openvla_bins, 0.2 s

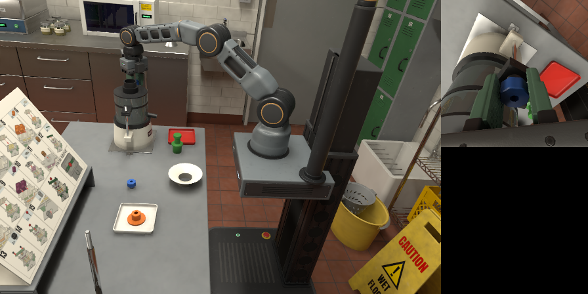R -349 -264 1309, -8 84 54, 68 -35 65, 29. Base. Camera 1555, 9 -84 -54

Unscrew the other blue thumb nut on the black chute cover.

129 128 128 129 120 123 119 128 128 128
